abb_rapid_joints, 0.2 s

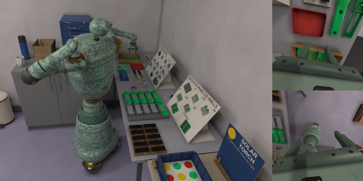R joints 118 93 -63 140 -127 164 -173, 238 -364 317, 1 1 -100, -43 -90 -1, 110. L joints 87 147 -99 99 127 -89 -76, 2 653 114, 3 -6 -100, -80 -61 1, 49. Torso joints 297. Base. Camera 1071 -1107 895, -42 75 -51, 85 52 6
T_ROB_R: MoveAbsJ [118.4,93.2,-63.4,139.6,-126.8,163.7,-172.7], vmax, fine, tool0;
T_ROB_R: g_MoveTo 110.0;
T_ROB_L: MoveAbsJ [87.5,146.5,-98.8,99.5,127.1,-89.5,-76.1], vmax, fine, tool0;
T_ROB_L: g_MoveTo 49.1;
Set_torso [296.7];
Set_base [0.0,0.0,0.0];

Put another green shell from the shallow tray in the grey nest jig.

T_ROB_R: MoveAbsJ [118.4,93.1,-63.4,139.5,-126.9,163.7,-172.6], vmax, fine, tool0;
T_ROB_L: MoveAbsJ [90.4,144.7,-99.9,83.4,130.0,-93.9,-88.7], vmax, fine, tool0;
